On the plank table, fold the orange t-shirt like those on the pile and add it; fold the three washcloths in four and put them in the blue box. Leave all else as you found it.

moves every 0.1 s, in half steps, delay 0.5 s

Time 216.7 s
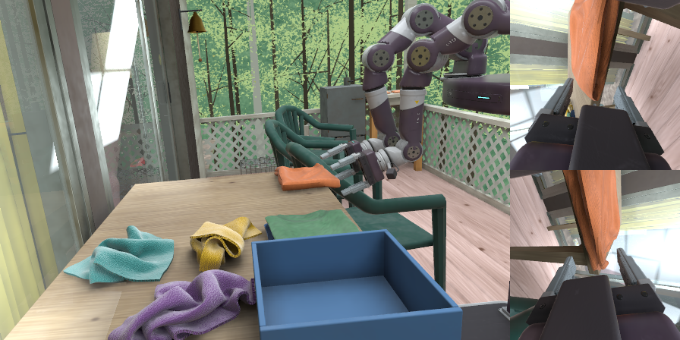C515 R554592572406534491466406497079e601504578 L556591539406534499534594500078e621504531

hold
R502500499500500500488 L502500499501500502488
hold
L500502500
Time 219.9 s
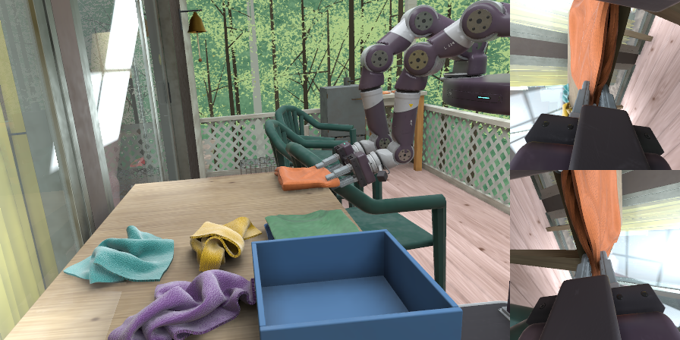C515 R548593572407534491466406497020e600504578 L550592539406534499534594500021e618506528

hold
hold
hold
hold
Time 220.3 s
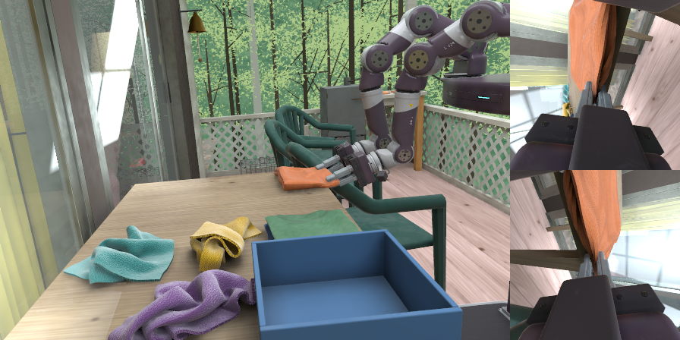C515 R548593572407534491466406497011e600504578 L550592539406534499534594500012e618506528

R502500499500500500494 L502500499500500500495
R502500499500500500494 L502500499500500500495
R502502499500500500495 L502502499
hold
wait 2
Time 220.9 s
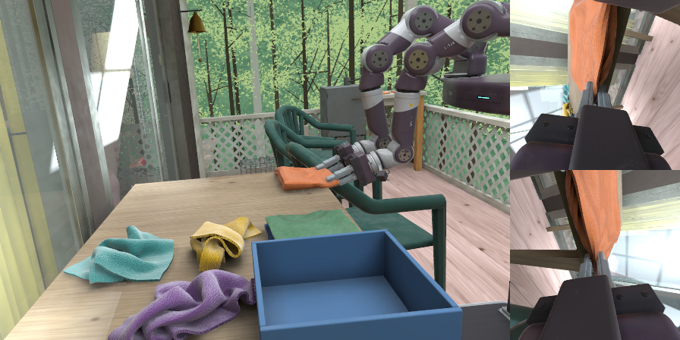C515 R548593572407534491466406497011e600504578 L551592539406534499534594500010e618506528

R502500499
R500484500501500494500 L500486500500500496500
R500466500501500490500 L499466498501500490500
R502454499502500487500 L499454498502500487500
R502452499502500487500 L499454498501500486500
R500454500502500487500 L500454500501498486500
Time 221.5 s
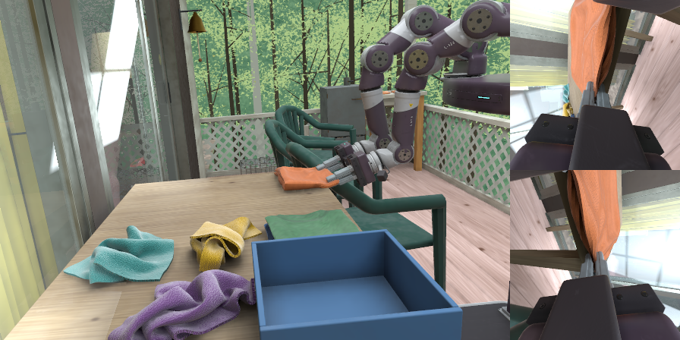C515 R548593572406534491466406497008e600504578 L551592539406534499534594500008e618506528

R500454500502500487500 L500454500502498487500
R500454500502500487500 L500454500500500488500
R502454499502500487500 L499454498500500488500
R502454499502500487500 L501454497500500488500
